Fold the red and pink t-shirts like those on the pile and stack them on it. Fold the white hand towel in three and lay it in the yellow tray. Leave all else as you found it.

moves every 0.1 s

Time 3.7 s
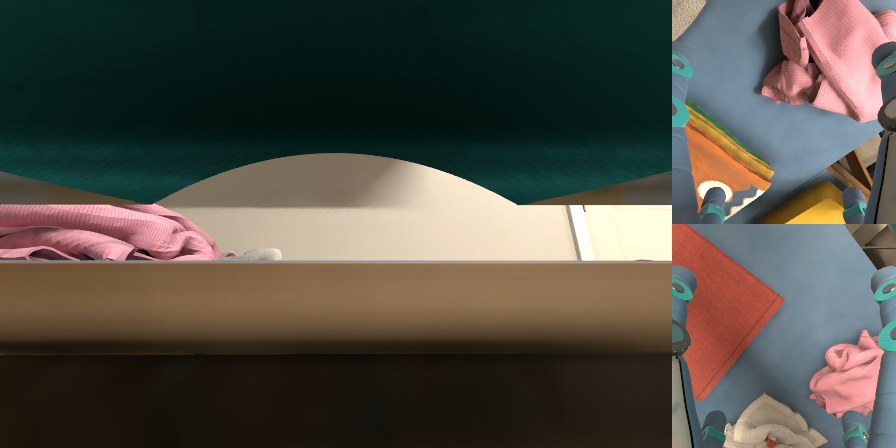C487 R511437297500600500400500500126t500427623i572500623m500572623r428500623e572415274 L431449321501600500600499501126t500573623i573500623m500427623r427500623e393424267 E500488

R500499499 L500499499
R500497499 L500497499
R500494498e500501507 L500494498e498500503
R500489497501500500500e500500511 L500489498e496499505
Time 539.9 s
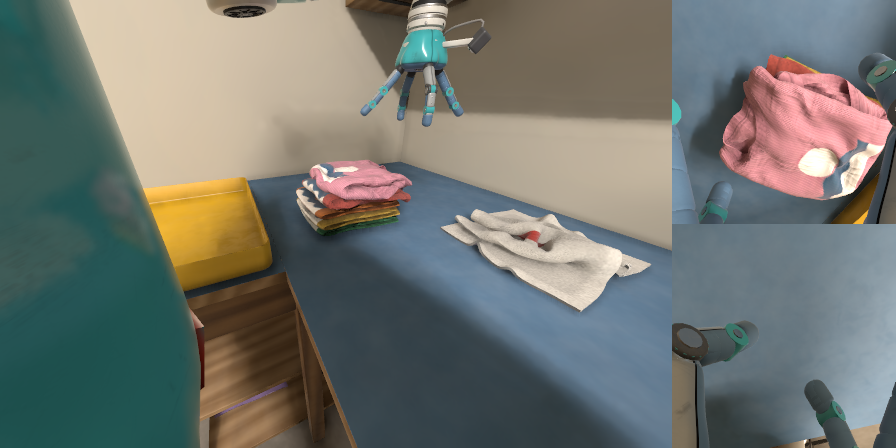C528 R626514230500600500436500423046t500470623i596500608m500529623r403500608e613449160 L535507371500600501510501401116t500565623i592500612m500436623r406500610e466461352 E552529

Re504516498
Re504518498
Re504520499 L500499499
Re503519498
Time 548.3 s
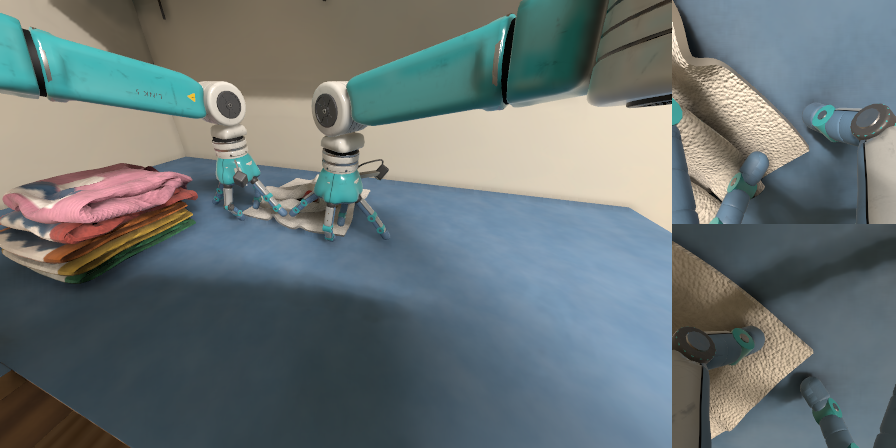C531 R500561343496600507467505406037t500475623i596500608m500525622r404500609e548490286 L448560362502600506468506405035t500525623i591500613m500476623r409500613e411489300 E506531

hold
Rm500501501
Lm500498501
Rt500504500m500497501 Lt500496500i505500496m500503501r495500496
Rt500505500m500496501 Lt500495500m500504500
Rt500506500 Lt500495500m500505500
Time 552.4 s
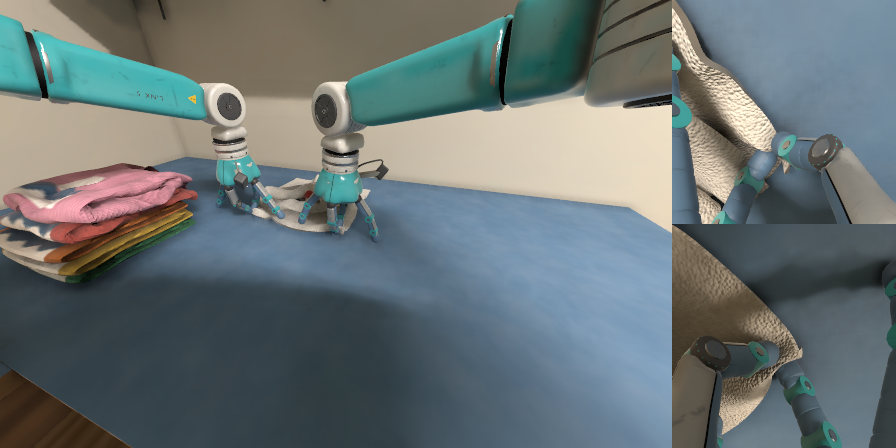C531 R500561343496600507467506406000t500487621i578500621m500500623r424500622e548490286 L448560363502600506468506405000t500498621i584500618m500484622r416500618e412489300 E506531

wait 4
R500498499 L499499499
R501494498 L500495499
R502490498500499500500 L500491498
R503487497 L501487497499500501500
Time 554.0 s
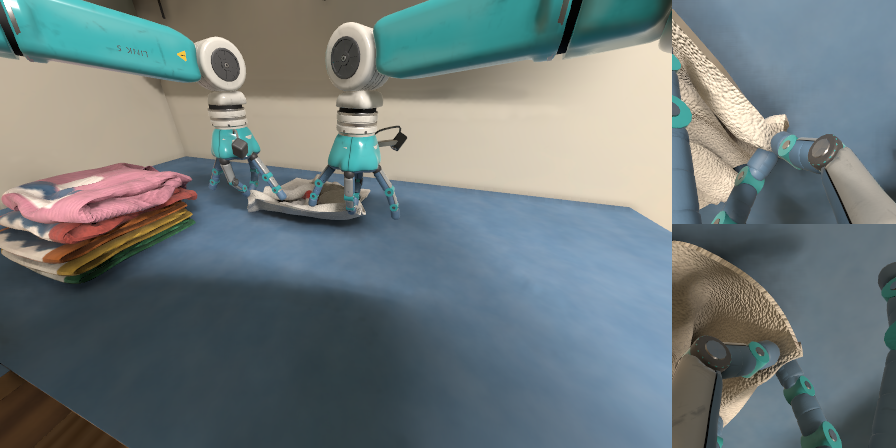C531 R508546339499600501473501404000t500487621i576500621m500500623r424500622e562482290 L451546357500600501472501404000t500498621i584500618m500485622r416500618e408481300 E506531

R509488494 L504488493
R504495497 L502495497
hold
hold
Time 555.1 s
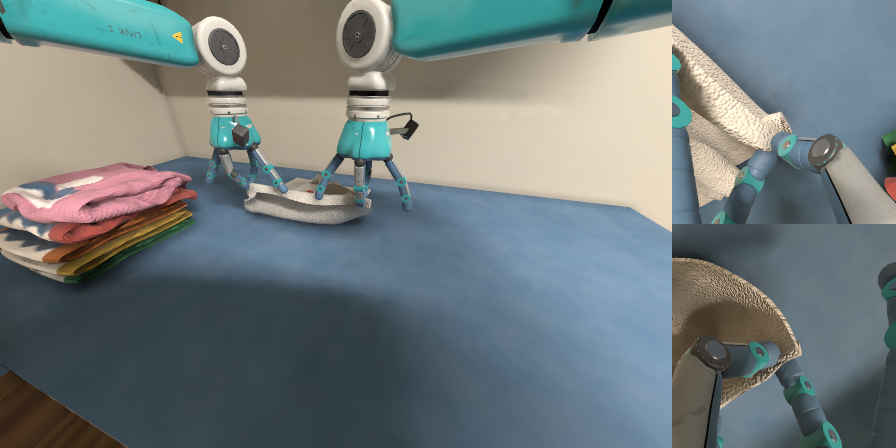C531 R511541336500600500474500404000t500487621i576500621m500500623r424500622e566480291 L453541353499600499473499404000t500498621i584500618m500485622r416500618e408479300 E506531

R508477489500498500500 L505477485
R507478489e515486501 L504479485500499499500m500533475
R507479489 L504480486500498499500
R507480489500499500500 L505480485
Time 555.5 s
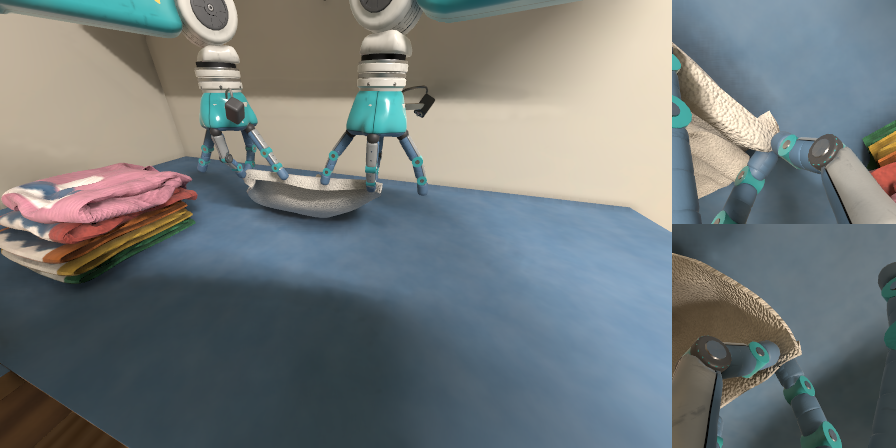C531 R514533332500600500475500403000t500487621i576500621m500500623r424500622e573475291 L456533347500600500476500403000t500498621i584500618m500485621r416500618e403474299 E506531

R507480488500498500500 L505480484500499500500
R507480488 L505480484500499500500
R506481488500498499500 L504481485500499500500
R506482489 L504482485500499500500
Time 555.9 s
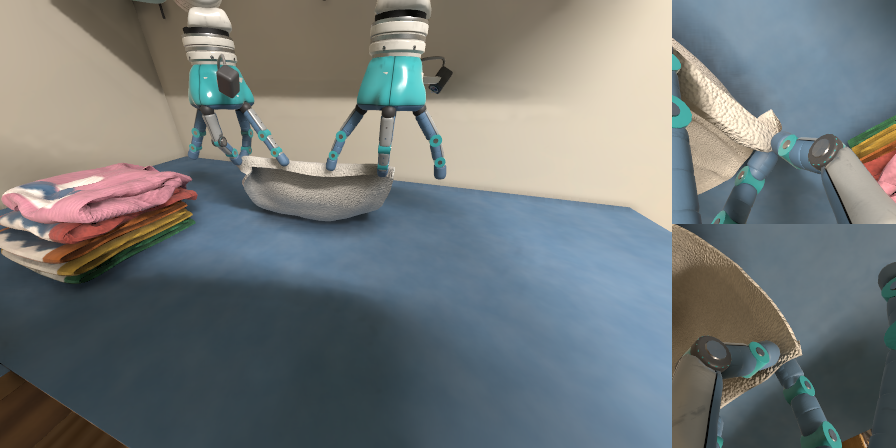C531 R517525327500600500478500402000t500487621i576500621m500500623r424500622e579471291 L458525341500600500477500403000t500498621i584500618m500485621r416500618e400470298 E506531

R507483488499499500500 L504483485500498500500
R507483488499498500500 L504483484499498500500
R507483488499498500500 L505484484498498501500
R506484488498498500500 L505484484
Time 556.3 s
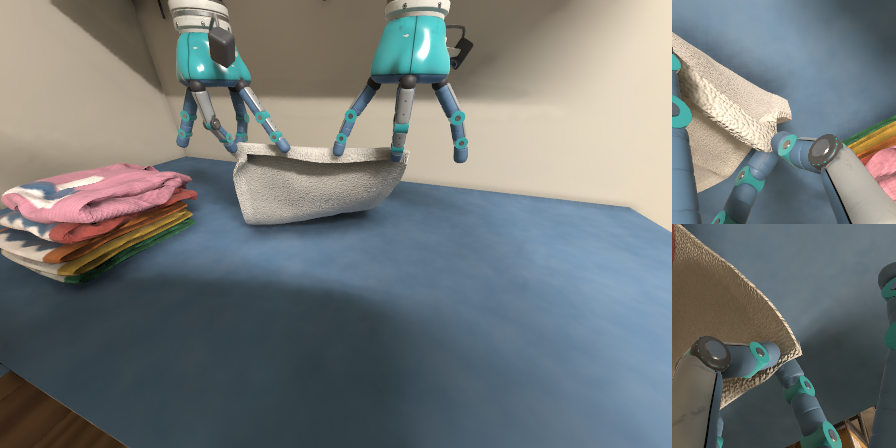C531 R520518323500600499480499402000t500487621i576500621m500500623r424500622e584467290 L460518335500600499480499402000t500498621i584500618m500485621r416500618e399467297 E506531

R506485487t500522485 L504484484499499500500
R506484487499499500500 L504484484499498500500
R505484487499498501500 L504485484498498500500
R506485487498498500500 L504485484
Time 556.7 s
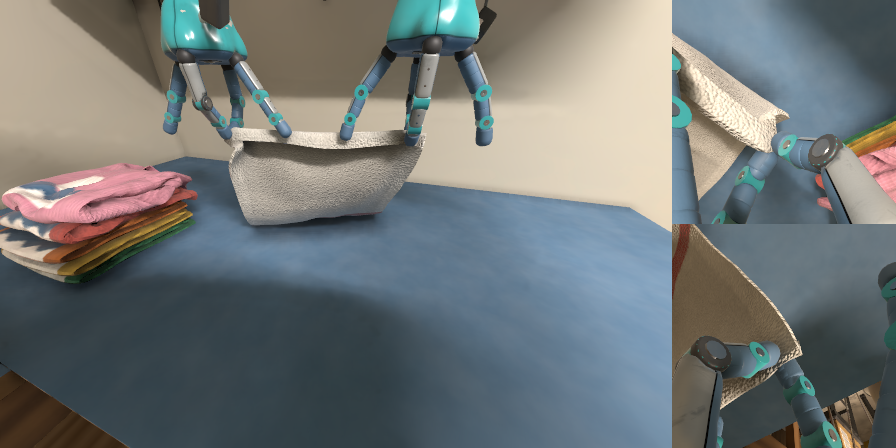C531 R522512318499600496483496402000t500487621i576500621m500500623r424500622e587465289 L462512328500600497482497402000t500498621i584500618m500485621r416500618e399464297 E506531

R506486487498499500500 L504485484499499501500
R505486487499499500500 L504486484499498501500
R505487487499498500500e507491497 L504486483498498500500
R505487486498498500500 L504487483498498500500
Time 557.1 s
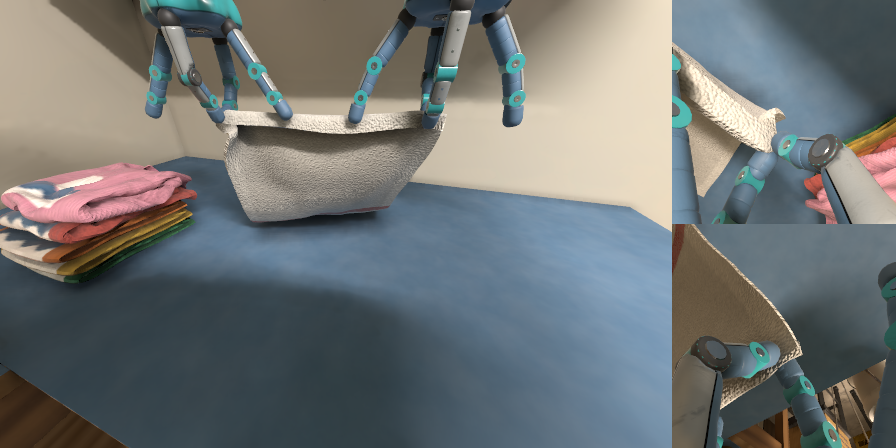C531 R524507312499600494486494401000t500487621i576500621m500500623r424500622e591461288 L464506321500600495485495401000t500498621i584500618m500485621r416500618e399461297 E506531

R505487486 L504487483
R505488487499499500500 L504488484499499501500
R503493491 L502492490
hold
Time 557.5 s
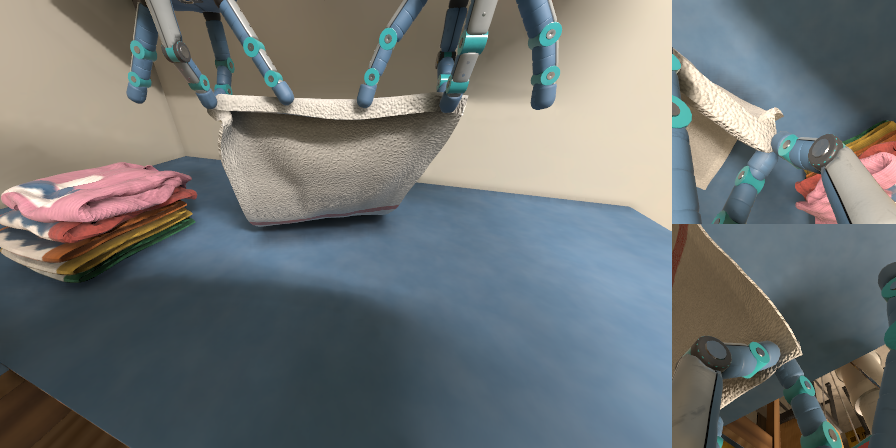C531 R526503308499600493487493401000t500487621i576500621m500500623r424500622e593459287 L465503316499600494486494401000t500498621i584500618m500485621r416500618e399459297 E506531

L499499499
hold
R500498499
hold
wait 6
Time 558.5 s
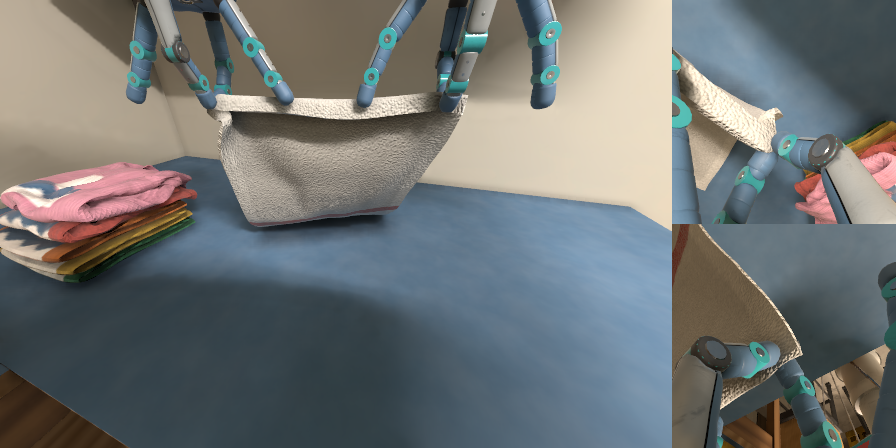C531 R526503308499600493487493401000t500487621i576500621m500500623r424500622e593459287 L465503316499600494486493401000t500498621i584500618m500485621r416500618e399459296 E506531

R500494497498498500500 L499494491498497500500
R500490494497496500500 L499489483497495500500
R499488492497495501500 L499487480497495500500
R499488492497495501500 L499488480496496500500
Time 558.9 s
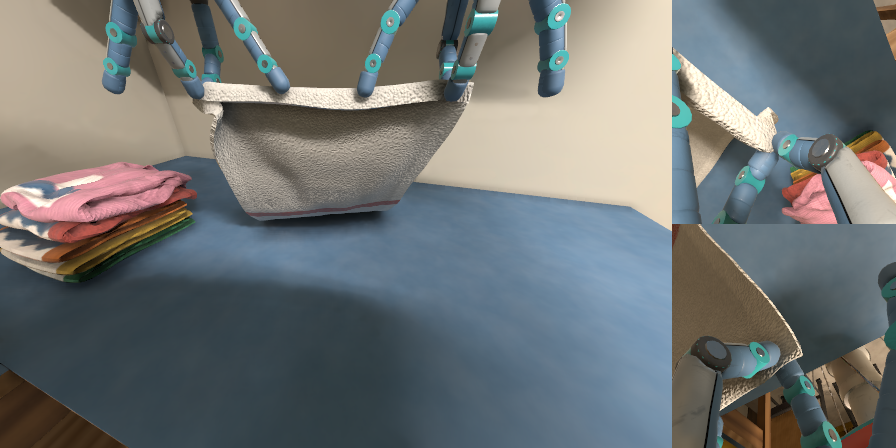C531 R526501307500599490490490401000t500487621i576500621m500500623r424500622e593458287 L465501312499600491491491401000t500498621i584500618m500485621r416500618e398457296 E506531

R500488492496495500500e499491499 L499489481496495500500
R499489492496495500500e498489499 L499489482496495500500
R499489492496495500500e500490498 L499490482496495500500
R500490491496496500500e500491498 L499490483496495501500
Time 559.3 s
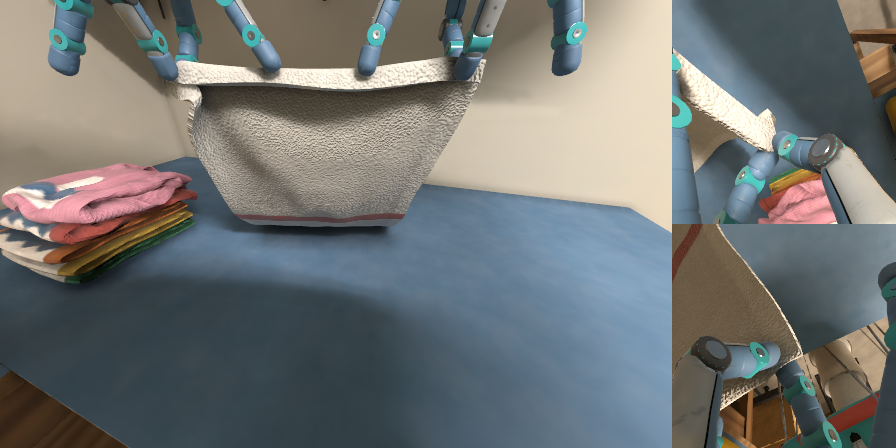C531 R525496303500599484499484401000t500487621i576500621m500500623r424500622e592455287 L465496303501599484499484401000t500498621i584500618m500486621r416500618e396455295 E506531

R500491491496496500500 L500490484496495501500
R499491491497496500500 L500491484496496500500
R499491490497497500500 L499492484496497500500
R499492489497499500500 L499492485497499500500
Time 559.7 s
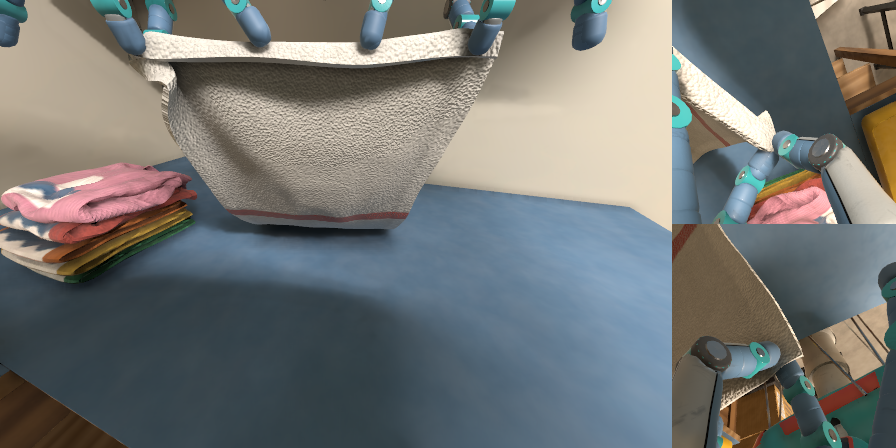C531 R525493300501598478504478402000t500487621i576500621m500500623r424500622e592452286 L465493297501598478505478403000t500498621i584500618m500486621r416500618e396454294 E506531

R500493489497500500500e501493498 L500492486497500500500
R501492489497500500500e502491497 L500492486497500500500
R500492488497500500500e502491497 L500492486497500500500
R500493487497500500500e502491497 L500493487497500500500
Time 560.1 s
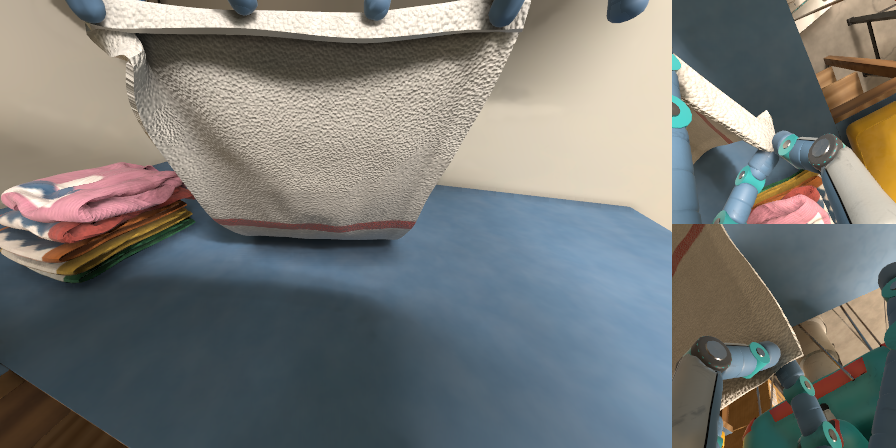C531 R525490295501597474504474404000t500487621i576500621m500500623r424500622e592449285 L465490291501597474505474404000t500498621i584500618m500486621r416500618e395452293 E506531

R501493487497500500500 L500493487497500500500
R501493487497500500500 L500494487497500500500
R501494487497500500500 L500494488497500500500
R501494486497500500500 L500494489496500500500
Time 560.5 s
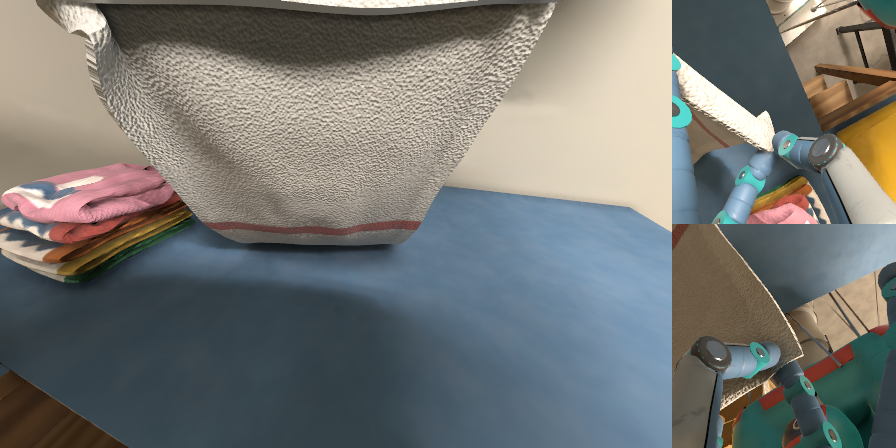C531 R525488290501595470504470405000t500487621i576500621m500500623r424500622e593447285 L465488286501595470505470405000t500498621i584500618m500486621r416500618e395452293 E506531

R501495486496500500500 L501494489496500500500
R501495486 L501495490497500500500e500496499
R501497491498500500500 L500497494
R500498496
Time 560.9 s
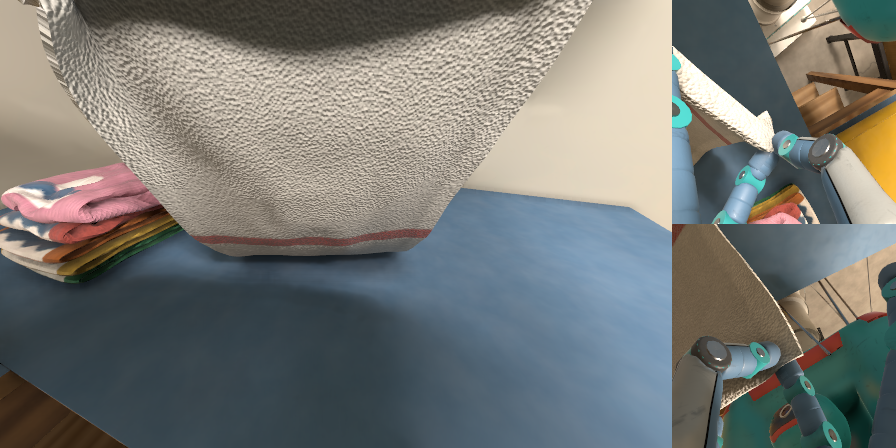C531 R526486285501594466504466406000t500487621i576500621m500500623r424500622e594447284 L466486282502594466505466406000t500498621i584500618m500486621r416500618e395450293 E506531

hold
hold
hold
L500498498
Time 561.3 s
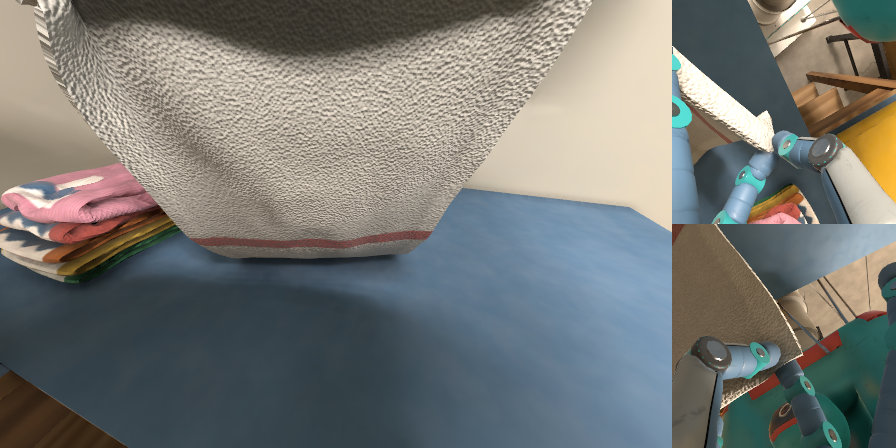C531 R526486285501594465504465406000t500487621i576500621m500500623r424500622e594447284 L466486282501594466505466406000t500498621i584500618m500486621r416500618e395450293 E506531

hold
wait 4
R500499498
R500499494499500499500 L499499495499500499500
R500499490498500499500 L499499490497500499500
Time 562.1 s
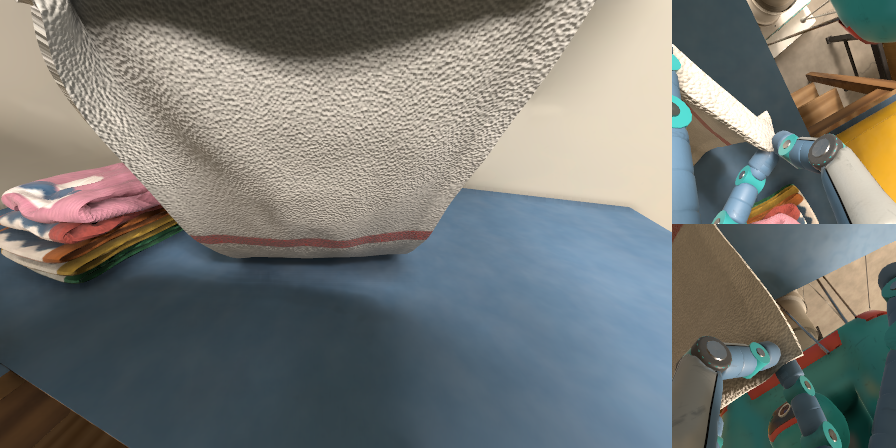C531 R526486284501594465504465406000t500487621i576500621m500500623r424500622e594447284 L466486281502594465504465406000t500498621i584500618m500486621r416500618e395450293 E506531

R499499489497500499500 L499500488497500500500
R499500490497501500500 L499500489497501500500
R499501491497500500500 L499501491497501500500
R499502493497500500500 L498502493497500500500
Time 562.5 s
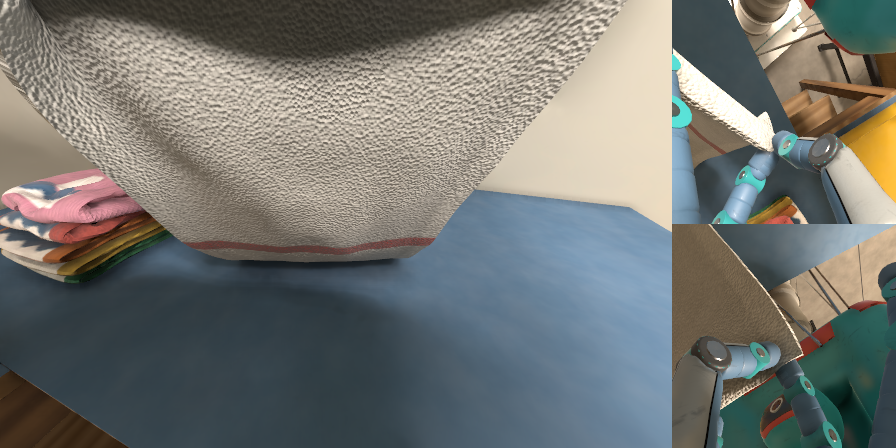C531 R525487280502592461504461408000t500487621i576500621m500500623r424500622e594448284 L465487277502592461503461408000t500498621i584500618m500486621r416500618e394451293 E506531

R499505494 L498505494497500500500
R499509495498500500500e500504501 L499509495498500500500
R499514496e501505501 L499514496498500500500
R499519496498500500500 L499518496
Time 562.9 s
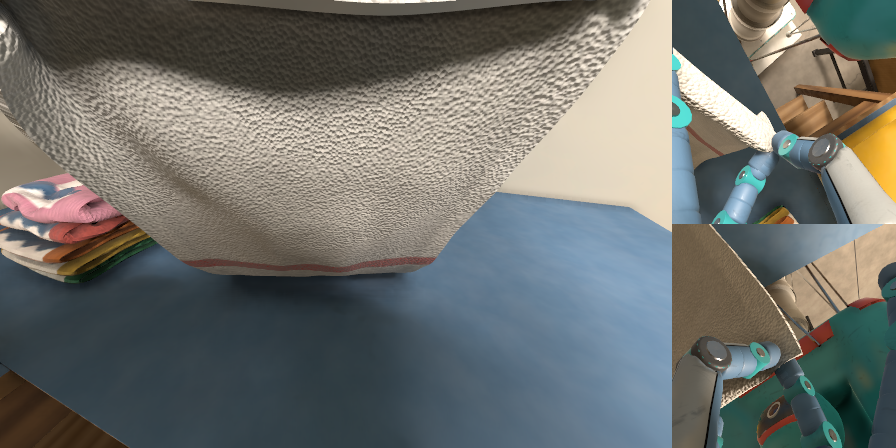C531 R525491278502591458504458409000t500487621i576500621m500500623r424500622e594450285 L465491275502590457503457410000t500498621i584500618m500486621r416500618e393454293 E506531

R499521496 L499521497499500500500
R499522497499500500500 L499523497499500500500
R499523496499500500500 L499523496499500500500
R499523495498500500500 L498523495498500500500e498512500
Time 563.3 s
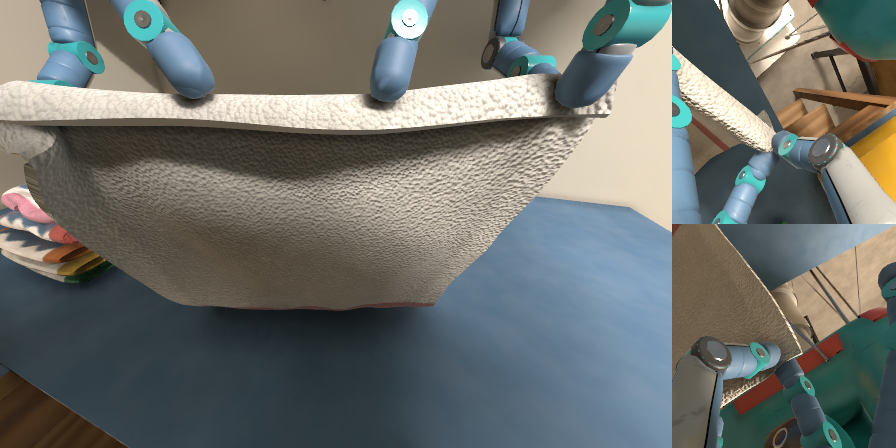C531 R524501277502590456504456410000t500487621i576500621m500500623r424500622e594457286 L464501274502590456503456410000t500498621i584500618m500486621r416500618e392461293 E506531

R499524495 L499524494
R500525495499500500500 L499524495499500500500
R500524495498500499500e499513502 L499524496499500500500
R499523497e499512501 L499524497499500500500e499508500
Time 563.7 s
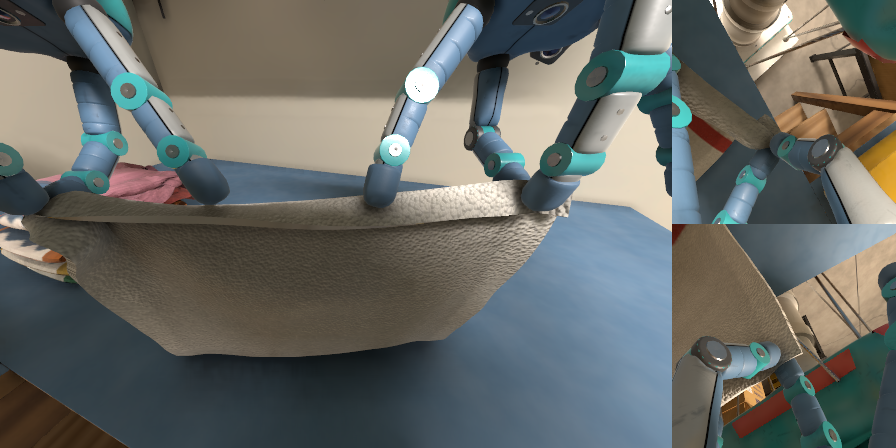C531 R524511275502589454504454411000t500487621i576500621m500500623r424500622e594463287 L464511272502589454503454411000t500497620i584500618m500486621r416500618e392466294 E506531

R499522500499501500500e498513501 L500522499498500499500e500515500
R500521502498501500500 L500520501498500500500
R500519504498500500500 L499519504498499500500
R499518505498500500500 L499518506498499500500
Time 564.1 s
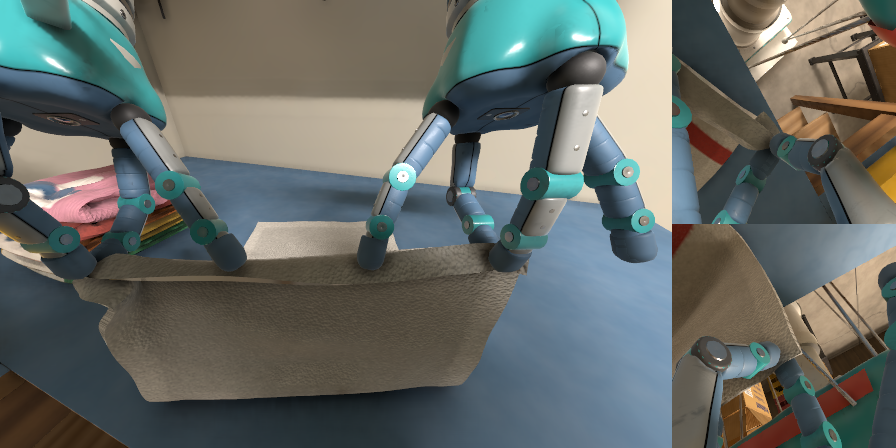C531 R524522275503587451503451413000t500487621i576500621m500500623r424500622e594469288 L464522273502587451504451413000t500497620i584500618m500486621r416500618e391473293 E506531

R499517508498500500500 L499517507
R499515511 L500516510499500500500
R499514513499500500500 L500515514
R499514515499500500500 L499514516499500500500
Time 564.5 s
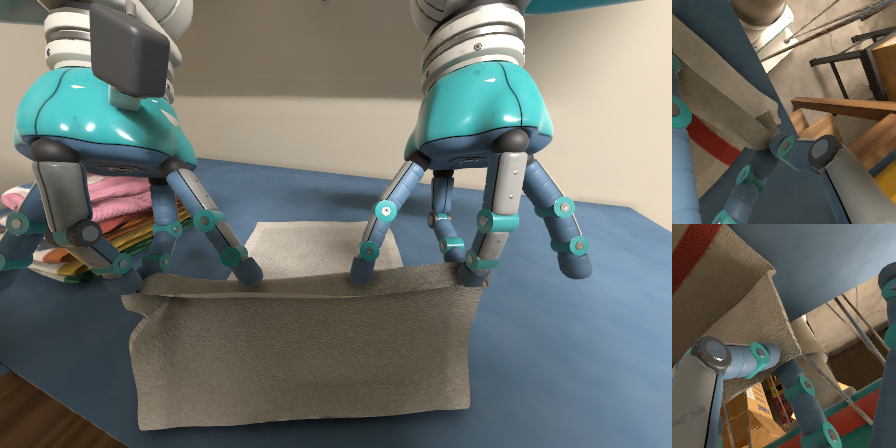C531 R524529280503586449503449414000t500487621i576500621m500500623r424500622e592474288 L464529278502586449504449414000t500497620i584500618m500486621r416500618e392478293 E506531

R500514517498500500500 L499513516498500500500
R500513516 L500513516
R499513516499500500500 L500514516499500500500
R499513515499500500500e490507502 L500514515498500499500
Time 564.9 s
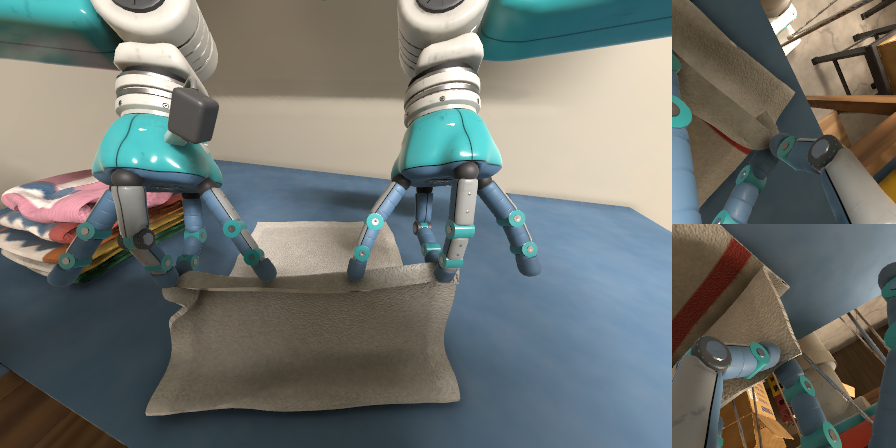C531 R523536287503585447503447415000t500487621i576500621m500500623r424500622e588479289 L463536285502585447504447415000t500497620i584500618m500486621r416500618e394482294 E506531

R499514514498500500500e489507502 L499513514
R499513514e491507501 L499513514499500500500
R500513514499500500500e490508501 L500513514499500500500
R500513514499500500500 L500513514498500500500
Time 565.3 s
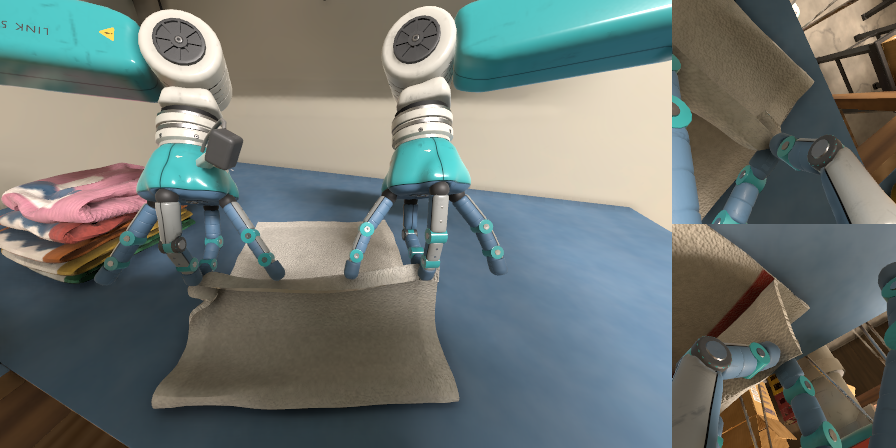C531 R523542294503583445503445417000t500487621i576500621m500500623r424500622e584482289 L463542291503583445503445417000t500497620i584500618m500486621r416500618e396485295 E506531

R499513514498500500500 L500513514
R499512513 L500512513499500500500
R500507508 L500507508
R500501502500500500500
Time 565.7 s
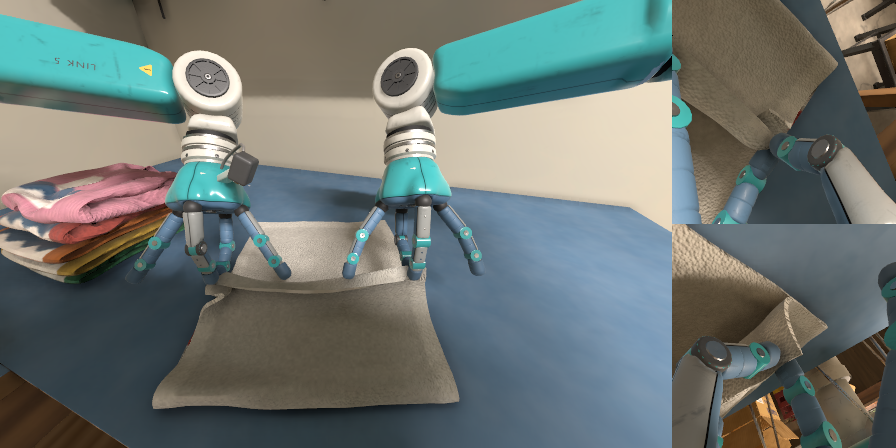C531 R523547299503582443503443418000t500487621i576500621m500500623r424500622e579485289 L463547297503582443503443418000t500497620i584500618m500486621r416500618e399488295 E506531

hold
hold
hold
R500503501 L499502501
